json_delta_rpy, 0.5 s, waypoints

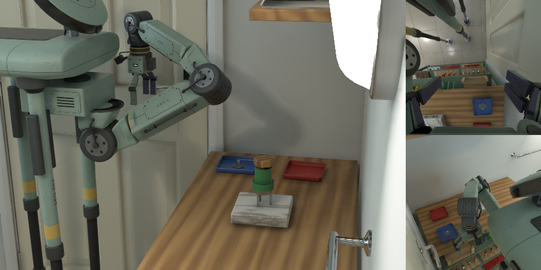R 255 231 224, 0 0 -100, 0 100 0, 120. Base. Camera 1057 -1640 776, -29 90 -32, 95 30 -1

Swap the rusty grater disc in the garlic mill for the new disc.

{"arm": {"position": {"x": 1.2, "y": 0.0, "z": -0.4}, "rotation": {"roll": 0.0, "pitch": 0.2, "yaw": 0.0}}, "base": {"forward": 27.2, "left": 0.0, "turn_left": 0.0}}
